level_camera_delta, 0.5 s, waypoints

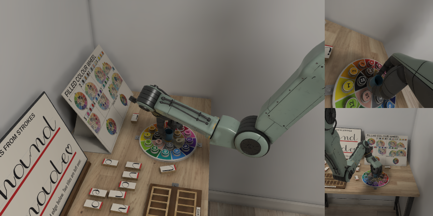R 40 762 888, 0 100 0, 69 0 73, 21, tips 19 28 149, 20 84 150, 8 54 75, -13 51 67. Base. Camera 815, 1 59 81, 100 -2 0

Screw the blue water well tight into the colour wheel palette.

R500500499500421500506t500495500i500504500m500499507r500497508
